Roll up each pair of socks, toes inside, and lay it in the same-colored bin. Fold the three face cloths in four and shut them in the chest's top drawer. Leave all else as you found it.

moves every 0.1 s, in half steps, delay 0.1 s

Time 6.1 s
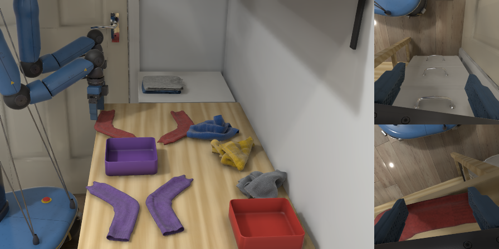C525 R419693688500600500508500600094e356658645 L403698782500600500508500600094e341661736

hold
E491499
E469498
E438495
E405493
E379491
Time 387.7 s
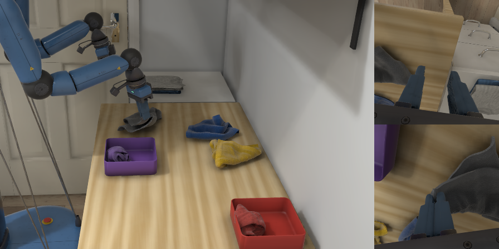C525 R473676644521598507438507578004e390630604 L431662714527596502494500600037e342633696

R540500469500494496500 L508510471500498504500
R529500477500496498500 L507506479500498502500
R516498488
L500500498
hold
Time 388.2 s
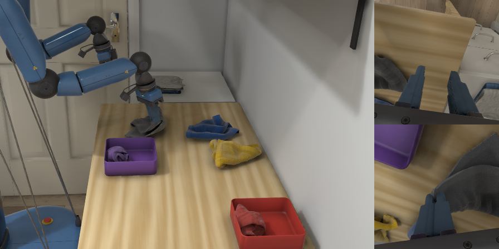C525 R482676637522597509435508576004e395629603 L433664709525597502492500600037e343633698

R498500502500498500500
hold
hold
hold
R502500500502494500500 L499500490498494502500
R504500499506486503500 L501500478498488502500
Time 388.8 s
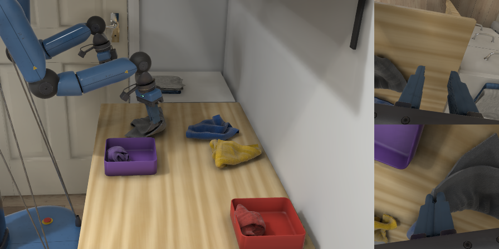C525 R481676637522597509434508575004e395629603 L433664708525597502492500600037e343633698

R508500497507478505500 L504502464498484504500
R510500497509470505500 L507504457496480503500
R510500499511468505500 L510506453496476503500
R508502497511470507500 L510508453496476503500
R508500499511470507500 L512510453494476503500
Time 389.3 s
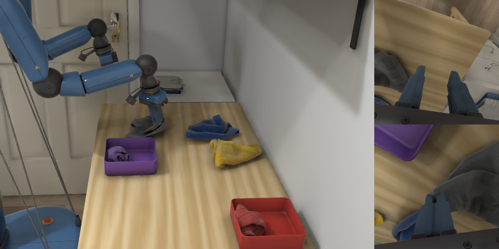C525 R484676637514597522418499557004e400627601 L435665697521598503473503596037e347633700

R506500499511468505500 L512512453494476503500
R504500499511468505500 L512514453496478503500
R504500499511468505500 L514516453496478503500
R504500499511468505500 L516516454494476503500
R502500498511470507500 L516516454494476503500
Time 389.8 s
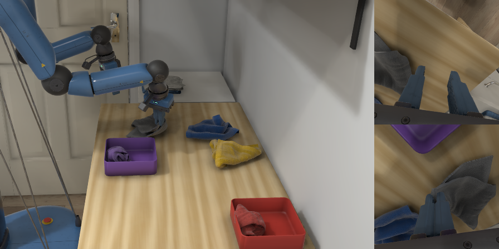C525 R485677637499594535405489529004e408624600 L438669684517598503452506588037e354634699

R500498498511470507500 L516516454496478503500
R500498500511468505500 L516518454496478503500
R498498502509470505500 L518520454496476503500
R496498501509474505500 L518520454494474503500
R498498500505484505500 L520522452494472503500
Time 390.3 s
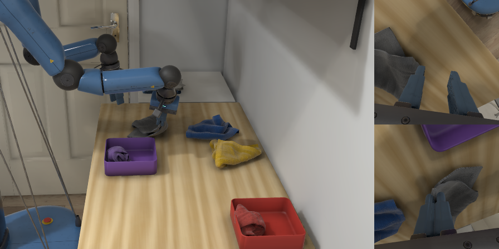C525 R485676637483589542402481499004e417619600 L443675671513599503433507574037e363633696

R500498500502494502500 L522524452494470503500
R500498500 L524528453493468505500
L526534455493468505500
L530536453493468505500
L532536456494468503500
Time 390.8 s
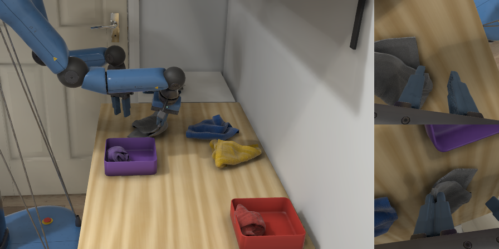C525 R485676637479588542402480494004e419618600 L450683658508600500414507550037e374631690

L527530463494474501500
L517522474496482501500
L508510487
L502502498498498500500
L500498502
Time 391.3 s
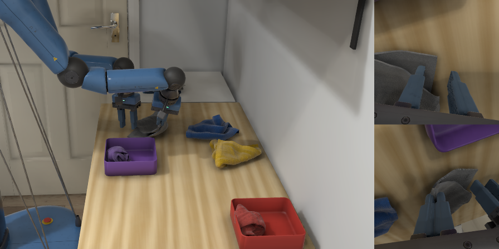C525 R485676637479588542402480494004e419618600 L455689651506600498406506534037e380629687

hold
hold
hold
L505510495
L509518491
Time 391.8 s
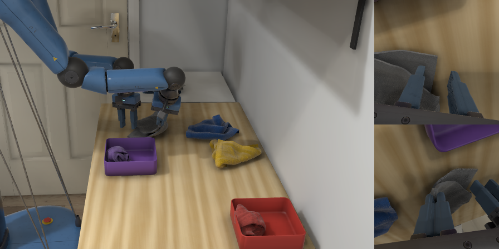C525 R485676637479588542402480494004e419618600 L455690651506600497406507534037e380629687

L509524489502498500500
L509528491
L507524495500498500500
L502516498
L498510500
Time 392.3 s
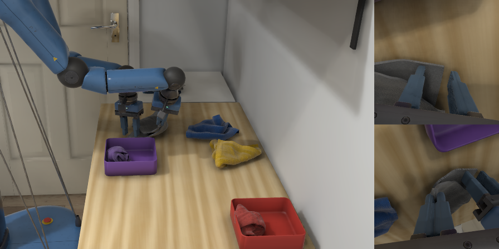C525 R485676637479588542402480494004e419618600 L458696649506600498406506532037e383628685

L498506500
hold
hold
L498502500500500500495
L500500500
hold
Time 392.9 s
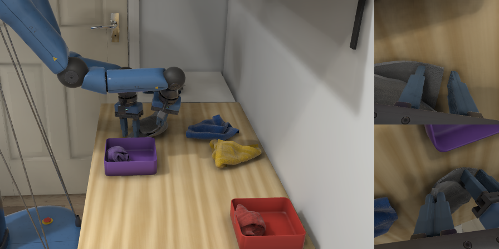C525 R485676637479588542402480494004e419618600 L458697649506600498406507532032e383628685

hold
L500502500500500500495
hold
L502500500500500500493
L504500499
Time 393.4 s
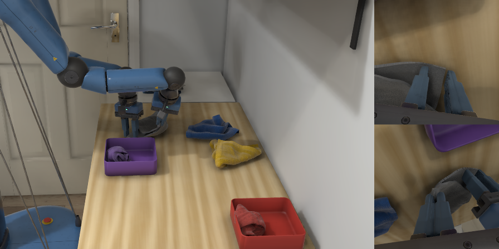C525 R485676637479588542402480494004e419618600 L458697649507600498406507532020e383628685

L504500499500500502495
L504500499
L504500499500500500495
L506500499
L504500499500500500497
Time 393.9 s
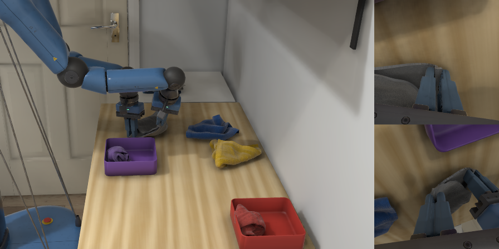C525 R485676637479588542402480494004e419618600 L459697648506600498406507532010e384627685

L504500499
L504500499500500500495
L506500499
L504500499
L504500499
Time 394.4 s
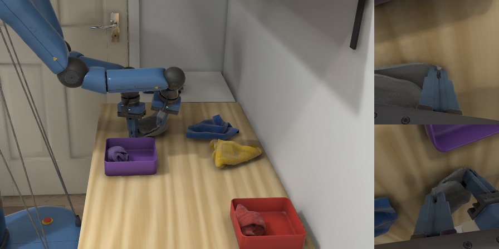C525 R485676637479588542402480494004e419618600 L460697648506600498406507532004e385627684

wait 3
L500500500
hold
hold
R500494500498500498500 L496490503502504500500
R502488500499500494500 L491480509504510500500
R504482502497500492500 L486470518504514499500
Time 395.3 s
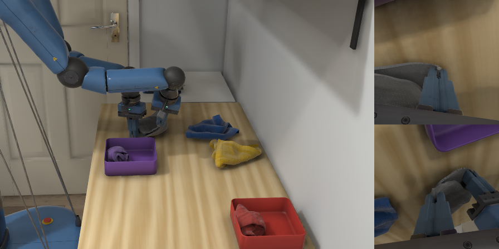C525 R485675637481589542402481494004e417619600 L460695648506600498406506534004e385627684

R503474504495502489500 L485460524504518499500
R501468508495502489500 L486454531504520499500
R501468510496502487500 L492450535504522499500
R502466514494502483500 L495448542507526495500
R498462518493504479500 L500444548507530491500
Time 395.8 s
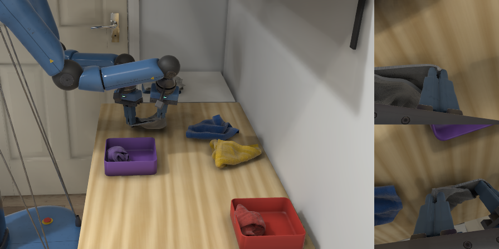C525 R486668639492592538400492497004e412622601 L457683656508600501415507551004e378630689

R495458524493504479500 L501440555507530489500
R492456529493502479500 L503438559507530489500
R492454533493504479500 L503436561507530489500
R490454533493504479500 L505436561507530489500
R492454531493504479500 L507438557507530489500
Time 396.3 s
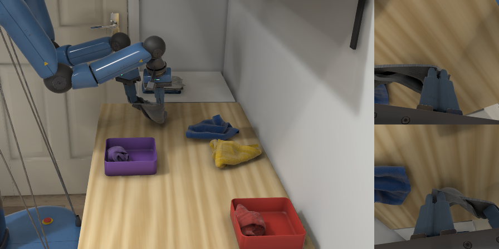C525 R485656646512594531401513500004e405625605 L457666672520598503434511574004e372632694

R492456529492504481500 L510438552509528489500
R493454527492502483500 L514438550512526487500
R491454527490502483500 L518436551512524487500
R491452527490504483500 L522436549512522487500
R490452529492504485500 L526436550512522487500
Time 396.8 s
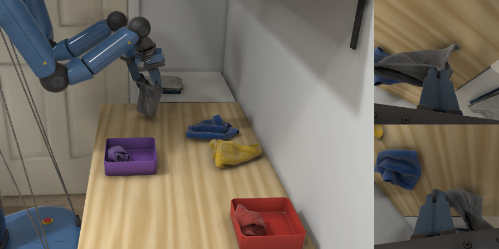C525 R482643654529593522405530501004e401626610 L461648687532595505456510589004e374632696

R490452529492502485500 L530436548512524487500
R491450527490502485500 L533436546512524487500
R491450527490504483500 L535436545512524487500
R491452527490504483500 L537438543510522487500
R491460523494502487500 L530448534509518489500
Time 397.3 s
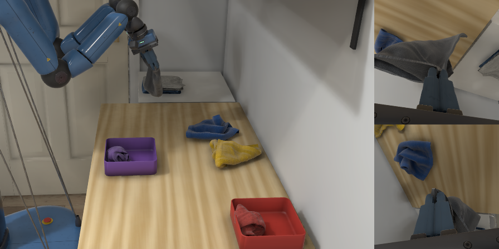C525 R479629662544589513410544501004e401624617 L470631700545589506478505597004e384629699

R494470515495502491500 L523462525507514491500
R497486508 L513480512
hold
hold
hold
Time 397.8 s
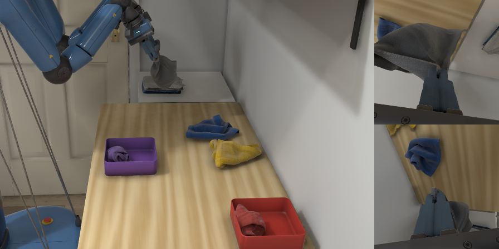C525 R478624665549587510413549501004e401623620 L474624704550587505486502599004e387628700

hold
hold
hold
hold
hold
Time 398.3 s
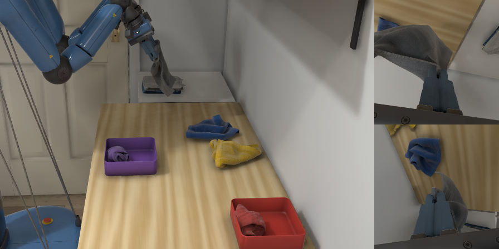C525 R478624665549587510413549500004e401623620 L474624704550587506486502599004e387628700

hold
hold
R498498500
hold
hold
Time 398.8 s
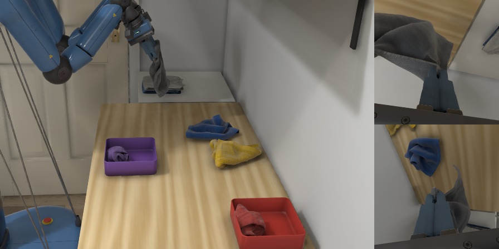C525 R478624665549587510413549500004e401623620 L474624704550587506486502599004e387628700

hold
L500498500502502500500
hold
hold
hold
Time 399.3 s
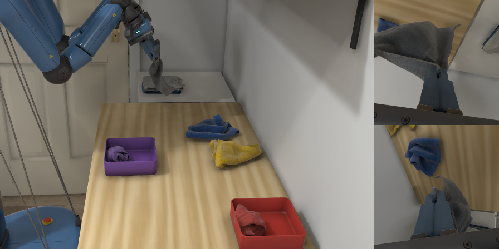C525 R478624665549587510413549500004e401623620 L474624704549587506486501599004e387628700

hold
hold
hold
hold
hold
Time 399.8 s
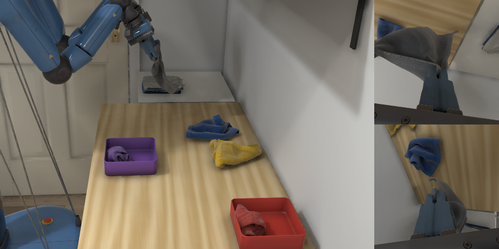C525 R478624665549587510413549500004e401623620 L474624704549587506486501599004e387628700

hold
hold
hold
hold
hold
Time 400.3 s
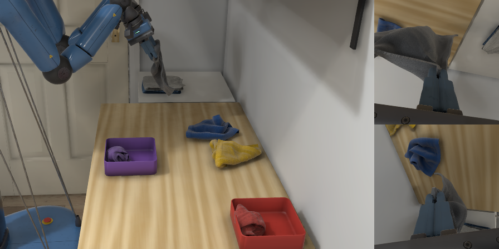C525 R478624665549587510413549500004e401623620 L474624704549587506486501599004e387628700

hold
hold
hold
hold
hold
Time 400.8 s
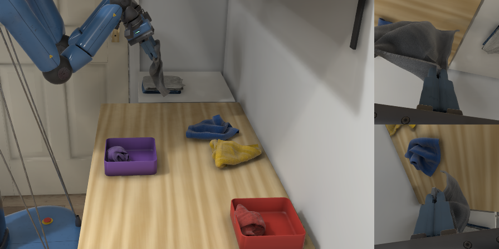C525 R478624665549587510413549500004e401623620 L474624704549587506486501599004e387628700

hold
hold
hold
hold
hold
